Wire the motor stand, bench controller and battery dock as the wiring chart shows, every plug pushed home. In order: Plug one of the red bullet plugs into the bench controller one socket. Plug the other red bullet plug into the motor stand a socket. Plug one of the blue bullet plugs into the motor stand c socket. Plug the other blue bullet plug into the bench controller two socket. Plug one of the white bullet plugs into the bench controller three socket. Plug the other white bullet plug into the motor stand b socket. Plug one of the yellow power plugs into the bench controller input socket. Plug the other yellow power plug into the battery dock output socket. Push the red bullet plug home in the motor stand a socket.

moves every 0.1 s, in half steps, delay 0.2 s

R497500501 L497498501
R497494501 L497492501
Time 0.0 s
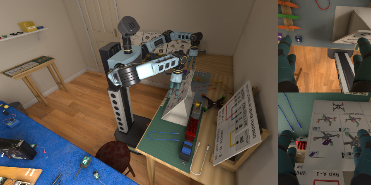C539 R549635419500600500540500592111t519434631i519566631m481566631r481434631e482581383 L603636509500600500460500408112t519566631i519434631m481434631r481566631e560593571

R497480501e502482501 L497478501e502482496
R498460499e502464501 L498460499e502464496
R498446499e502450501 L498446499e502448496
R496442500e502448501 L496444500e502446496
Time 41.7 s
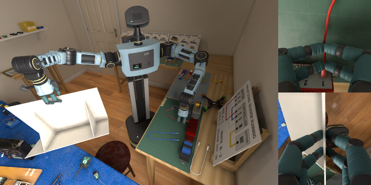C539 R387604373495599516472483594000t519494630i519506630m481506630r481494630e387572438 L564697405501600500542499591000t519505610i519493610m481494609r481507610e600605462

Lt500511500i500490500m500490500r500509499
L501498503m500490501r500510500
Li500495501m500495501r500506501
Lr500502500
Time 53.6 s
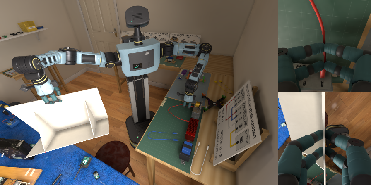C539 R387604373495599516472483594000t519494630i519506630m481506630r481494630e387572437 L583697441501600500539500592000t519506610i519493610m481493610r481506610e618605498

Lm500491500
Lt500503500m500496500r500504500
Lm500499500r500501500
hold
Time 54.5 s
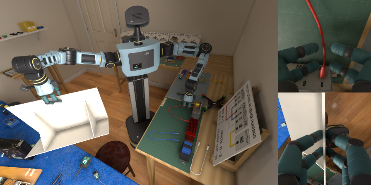C539 R387604373495599516472483594000t519494630i519506630m481506630r481494630e387572437 L583697441501600500540500592017t519517609i519483609m481484609r481516609e618604498

L458452468502494501500
L440470433502490501500
L425486404501486503500
L414496386499484502500e443500364
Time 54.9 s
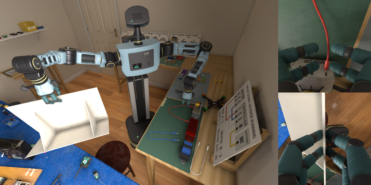C539 R387604373495599516472483594000t519494630i519506630m481506630r481494630e387572437 L579689439501600500538500592017t519517609i519483609m481484609r481516609e618602497

L410498380497482501500e429502367
L409496377497482501500
L411498378497482501500
L412502381497484501500
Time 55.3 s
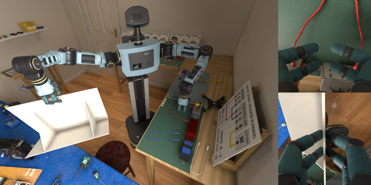C539 R387604373495599516472483594000t519494630i519506630m481506630r481494630e388572437 L565687420501600501530499596017t519517609i519483609m481484609r481516609e610602474

L414508384497484501500
L424516397497484501500
L435524411496486500500
L451526434496490500500e411528459
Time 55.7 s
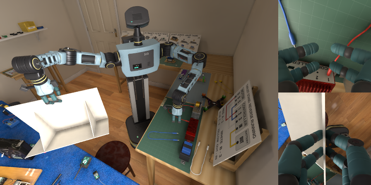C539 R387604373495599516472483594000t519494630i519506630m481506630r481494630e388573438 L549688399501600502519498598017t519517609i519483609m481484609r481516609e592606455

L465522451496492500500e428520474
L481514474
hold
hold
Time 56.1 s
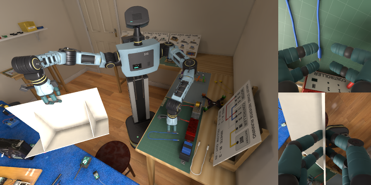C539 R387604373495599516472483594000t519494630i519506630m481506630r481494630e387572438 L538692384500600502512498599017t519517609i519483609m481484609r481516609e574611446

hold
L504498502
L502502501
L502520501499502502500
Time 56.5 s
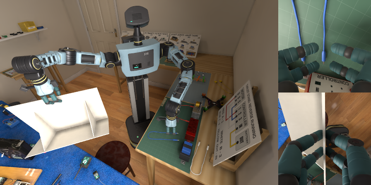C539 R387604373495599516472483594000t519494630i519506630m481506630r481494630e387572438 L538693383500600500511500599017t519517609i519483609m481484609r481516609e574611446

Ri500459460r500541462 L499542502
L500548504
L500542504498502499500
L500534504
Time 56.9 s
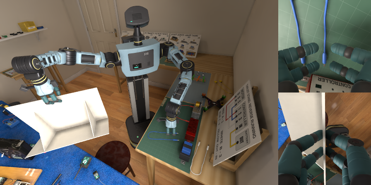C539 R387604373495599516472483594000t519494630i519506630m481506630r481494630e387572438 L538697383500600500512500599017t519517609i519483609m481484609r481516609e572615446

L501530503
L501520503
L501510503
hold
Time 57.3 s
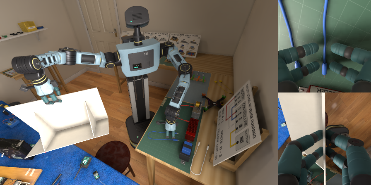C539 R387604373495599516472483594000t519494630i519506630m481506630r481494630e387572438 L538704383500600500513500599017t519517609i519483609m481484609r481516609e569618446

hold
Lt500495501i500505501m500505501r500495501
hold
hold
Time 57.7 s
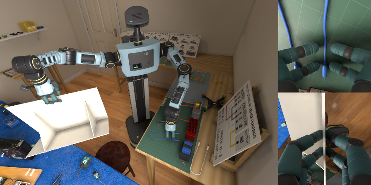C539 R387604373495599516472483594000t519494630i519506630m481506630r481494630e387572437 L538704383500600500513500599015t519516609i519484609m481485609r481515609e569618446

Lt500495500i500505500m500505500r500495500
Lt500495500i500505500m500505500r500495500
Lt500495500i500505500m500505500r500495500
Lt500496501i500504501m500504501r500496501
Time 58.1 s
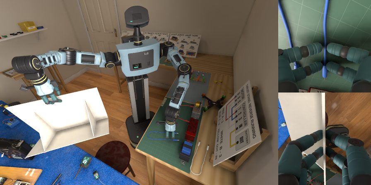C539 R387604373495599516472483594000t519494630i519506630m481506630r481494630e387572437 L538704383500600500513500599004t519510609i519490609m481490609r481510609e569618446

Lt500496501i500504501m500504501r500496501
Lt500495500i500505500m500505500r500495500
Lt500495499m500506499r500494499
Lt500495499i500506499m500502499r500494499
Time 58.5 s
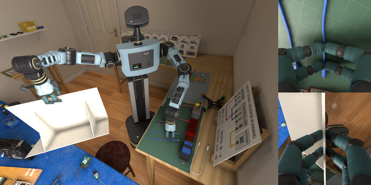C539 R387604373495599516472483594000t519494630i519506630m481506630r481494630e387572437 L538704383500600499513501599000t519506610i519493610m481493610r481507610e569618446

Lt500497497i500503497m500503497r500497497
Lt500495496i500507495m500507495r500493495
Lt500493494i500511492m500511492r500490492
Li500511492m500511492r500489492
hold
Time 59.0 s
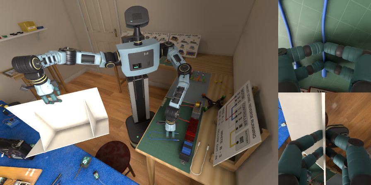C539 R387604373495599516472483594000t519494630i519506630m481506630r481494630e388572437 L538704383500600499513501599000t519505610i519493610m481493610r481506610e570618446

hold
L502486505
L504468506
L509448515500502500500i500510493m500509493r500491493
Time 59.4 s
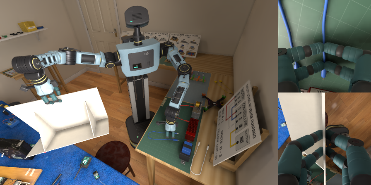C539 R387604373495599516472483594000t519494630i519506630m481506630r481494630e387572437 L538704383500600499513501599000t519505610i519493610m481493610r481506610e570618446

L515440529500506500500t500495497i500507496m500507496r500494496e546456506
L526434554501512498500t500495496i500508495m500508495r500493495
L537434574501516498500t500494496i500509494m500509494r500492494
L544444592501518498500t500494495i500510493m500510493r500491493
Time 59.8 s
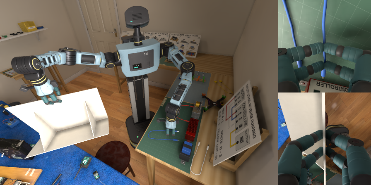C539 R387604373495599516472483594000t519494630i519506630m481506630r481494630e387572438 L539696385500600499515501599000t519505610i519493610m481493610r481506610e579611448

L548458603501520498500t500493494i500511492m500510492r500490492
L547476609502520496500m500511492
L547488614502520496500e570474558
L544500615502520496500
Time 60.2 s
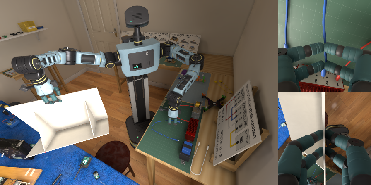C539 R387604373495598516472483594000t519494630i519506630m481506630r481494630e387572438 L545687399502600498524502597000t519505610i519493610m481493610r481506610e591605455

L544506615502520496500
L541520613502518496500
L537532607502518496500
L533544587502516496500
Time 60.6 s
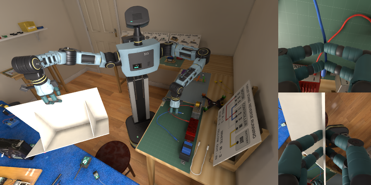C539 R387604373495598517472483594000t519494630i519506630m481506630r481494630e387572437 L553686418504600497536502593000t519505610i519493610m481493610r481506610e604601467

L529550562501514498500t500494495i500510493m500509493r500491493
L525552531i500509494m500508494r500492494
L522548510503506499500t500496497i500506496m500506496r500494496
L513532500e493510490
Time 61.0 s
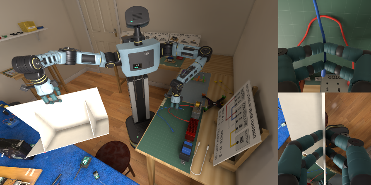C539 R387604373495599516472483594000t519494630i519506630m481506630r481494630e388572437 L559694435505600496546501589000t519505610i519493610m481493610r481506610e611604477

L506516501500502500500t500495496i500507495m500507495r500493495e493502490
Lt500496497i500506496m500506496r500494496
hold
hold
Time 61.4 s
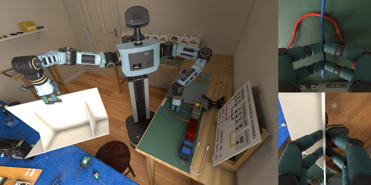C539 R387604373495599516472483594000t519494630i519506630m481506630r481494630e387572437 L561700435505600497548500588000t519505610i519493610m481493610r481506611e611605477

hold
L515494496500496500500
L527490488500494500500
L537488482499492502500
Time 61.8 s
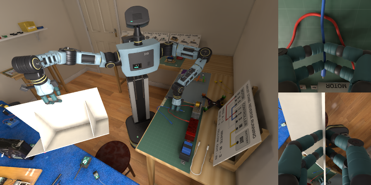C539 R387604373495599516472483594000t519494630i519506630m481506630r481494630e387572437 L561699435505600497548500588000t519505610i519493610m481493610r481506611e611605477

L538488480499494502500
L537488482501494503500
L534488483500494500500r500494495
L528492486
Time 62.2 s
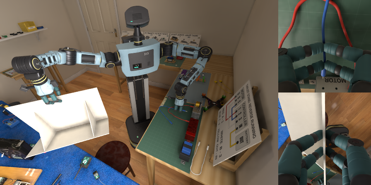C539 R387604373495599516472483594000t519494630i519506630m481506630r481494630e387572437 L566698432505600497544501590000t519505610i519493610m481493610r481506611e612604479

L524496491
L519502493500498500500
L516504494
L513504495
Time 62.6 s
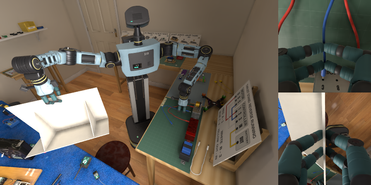C539 R387604373495599516472483594000t519494630i519506630m481506630r481494630e387572437 L572696429504600498542500591000t519505610i519493610m481493610r481506611e613603481

L513502495
hold
hold
Lt500495496i500508495m500507495r500493494
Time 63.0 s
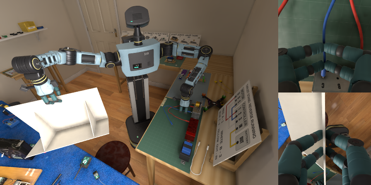C539 R387604373495599516472483594000t519494630i519506630m481506630r481494630e387572437 L574697428504600498541500591000t519505610i519493610m481493610r481507611e613604481

Lt500494496i500508494m500508494r500492494
Lt500494495i500509493m500509493r500491493
Lt500492494i500511492m500511492r500489491
L510500498t500490492i500514488m500514488r500486488
L515500496i500515488
L520500494m500514488
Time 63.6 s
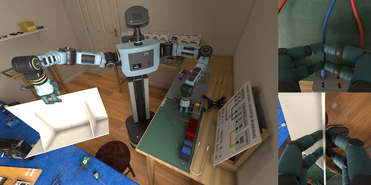C539 R387604373495599516472483594000t519494630i519506630m481506630r481494630e388572437 L574697427505600498541500591000t519505610i519493610m481493610r481506610e613604481

L520500494
Rt500527483i500459461 L521498492
L519500491r500486488
hold
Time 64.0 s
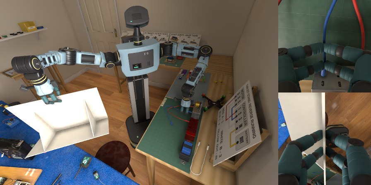C539 R386604373495599516472483594000t519494630i519506630m481506630r481494630e388572437 L576697427504600498542500591000t519505610i519493610m481494610r481506610e613604481

L513500495
hold
hold
L510500498
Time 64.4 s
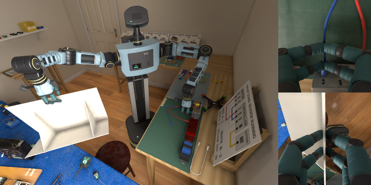C539 R386604373495599516472483594000t519494630i519506630m481506630r481494630e388572437 L577697426505600498542500591000t519505610i519493610m481494610r481506610e613604482

L506500501
L503500503
L500500504
L500500504
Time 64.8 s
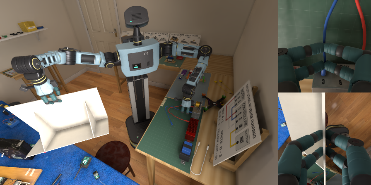C539 R386604373495599516472483594000t519494630i519506630m481506630r481494630e388572437 L577697426505600498542500591000t519505610i519493610m481494610r481506610e613604482

hold
hold
L498498504
L498498505
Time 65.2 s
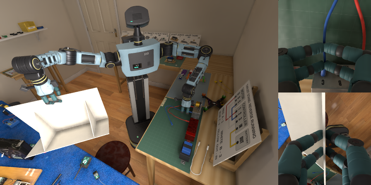C539 R387604373495599516472483594000t519494630i519506630m481506630r481494630e388572437 L576697427505600498541500591000t519505610i519493610m481494610r481506610e613604482

Lt500491493i500513490m500513490r500488490
L498500505t500494495i500509493m500509493r500491493
Lt500493494i500510492m500510492r500490492
Lt500492494i500512491m500511491r500489491
Lt500491492i500513489m500513489r500488489
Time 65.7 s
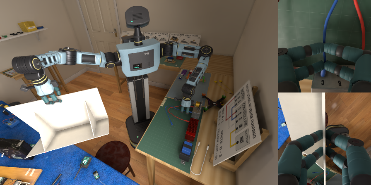C539 R387604373495599516472483594000t519494630i519506630m481506630r481494630e388572437 L576697427504600498541500591000t519505610i519493610m481494610r481506610e613604482

L501498503t500490492i500514488m500514488r500486488
hold
hold
hold
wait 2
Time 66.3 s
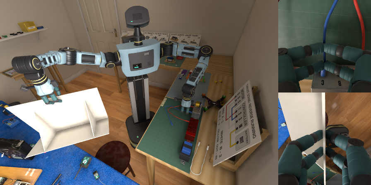C539 R387604373495599516472483594000t519494630i519506630m481506630r481494630e387572438 L576697427504600498541500591000t519505610i519493610m481494610r481506610e613604482

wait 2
Rt500526483i500460461m500459457r500540462
Rt500525483i500461461m500460457r500539462 Lt500493493i500512490m500511490r500489490
Rt500526483i500460461m500459457r500540462 Lt500501497i500503495m500503495r500498495
Lt500509499i500494499m500493499r500507498
Lt500511500i500490500m500490500r500510499
Li500490501m500490500r500511500
Lm500494500r500506500
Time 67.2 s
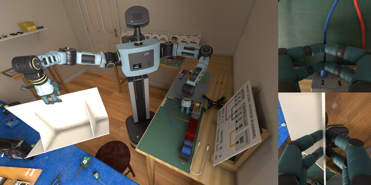C539 R387604373495599516472483594000t519494630i519506630m481506630r481494630e387572437 L576697427504600498541500591000t519507608i519493608m481492609r481507609e613604482

Li500498500m500498500r500502500
hold
hold
hold
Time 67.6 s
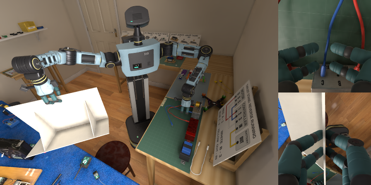C539 R387604373495599516472483594000t519494630i519506630m481506630r481494630e387572437 L576697427504600498541500591016t519516610i519484609m481484609r481516609e613604482

L496484505
L488462508500502500500
L478448505500508500500
L469450501500516500500
L455464488502532501500
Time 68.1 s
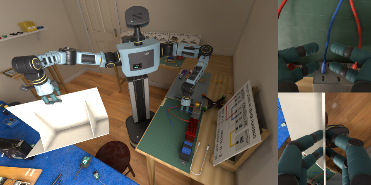C539 R387604373495599516472483594000t519494630i519506630m481506630r481494630e387572437 L575693427504600498542500591016t519516610i519484609m481484609r481516609e614603482

L444478474503550503500
L433492463503564503500
L429500459503572503500e457500430
L426510460503572503500e453500430
